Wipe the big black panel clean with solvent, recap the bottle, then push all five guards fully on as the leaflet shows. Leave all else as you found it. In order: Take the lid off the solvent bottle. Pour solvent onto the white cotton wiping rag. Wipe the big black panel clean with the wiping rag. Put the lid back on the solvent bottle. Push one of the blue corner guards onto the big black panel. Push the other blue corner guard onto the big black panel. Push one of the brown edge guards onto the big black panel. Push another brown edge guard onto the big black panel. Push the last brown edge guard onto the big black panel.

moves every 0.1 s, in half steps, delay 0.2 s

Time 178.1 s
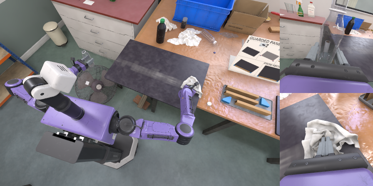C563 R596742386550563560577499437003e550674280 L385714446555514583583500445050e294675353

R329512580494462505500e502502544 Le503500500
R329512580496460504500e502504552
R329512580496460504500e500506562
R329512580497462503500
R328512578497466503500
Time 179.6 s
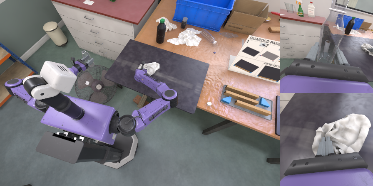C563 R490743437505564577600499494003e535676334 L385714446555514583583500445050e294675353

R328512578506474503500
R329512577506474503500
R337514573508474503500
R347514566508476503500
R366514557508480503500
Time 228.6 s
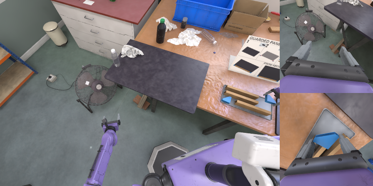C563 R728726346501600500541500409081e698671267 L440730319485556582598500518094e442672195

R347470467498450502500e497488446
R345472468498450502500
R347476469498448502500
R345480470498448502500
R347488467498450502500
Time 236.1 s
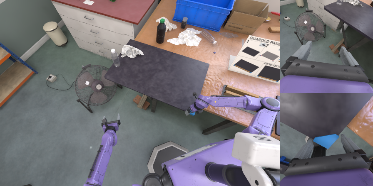C563 R594747331500600500594500533093e676679315 L440730319485556582598500518094e442672195

R504500485
R507500475
R510500468
R510500470
R507500479
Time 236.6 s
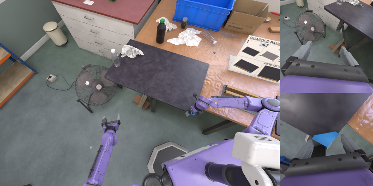C563 R595747328500600500594500533093e677678314 L440730319485556582598500518094e442672195

hold
hold
R500500500500500500460
R500500500500500500460
R500500500500500500475
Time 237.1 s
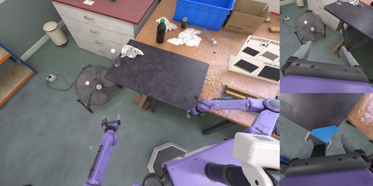C563 R596747325500600500594500533075e678678313 L440730319485556582598500518094e442672195

hold
hold
hold
hold
R502504500
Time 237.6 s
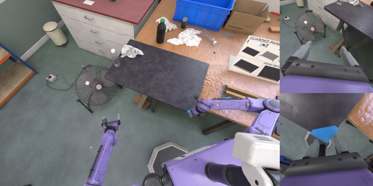C563 R596747325500600500594500533050e678678313 L440730319485556582598500518094e442672195

R502508498
hold
hold
R500502500
hold
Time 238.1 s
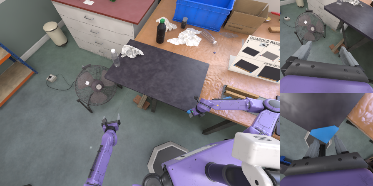C563 R596748325500600500594500533050e678678313 L440730319485556582598500518094e442672195

hold
hold
R501500504
R499500508
R497500510
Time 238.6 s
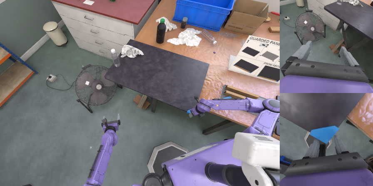C563 R596748325500600500594500533050e678679313 L440730319485556582598500518094e442672195

R497500510
R497500510
R497500508
hold
R500500500
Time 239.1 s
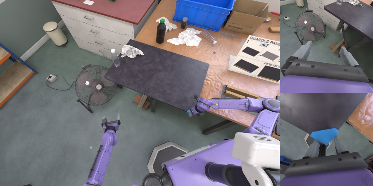C563 R596748327500600500594500533050e677679314 L440730319485556582598500518094e442672195

hold
hold
hold
hold
hold
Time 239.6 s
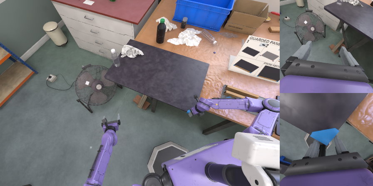C563 R596748327500600500594500533050e677679313 L440730319485556582598500518094e442672195

R501478494
R503452492
R501420494
R502406504500496500500
R518412514500482500500
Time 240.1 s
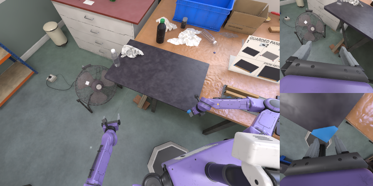C563 R596742326500600500594500533050e679676313 L440730319485556582598500518094e442672195

R537432521500460500504
R566460526500434500500
R586480529498414500504
R601492529498404500500
R605498529500398498503
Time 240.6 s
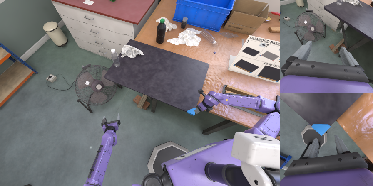C563 R605729330499600501579500561056e685672304 L440730319485556582598500518094e442672195

R603500531502398500500
R603500533502396498500
R601500535500398500500
R602498537500396498504e518494439 Le500502500
R602500539500398500500e513492448
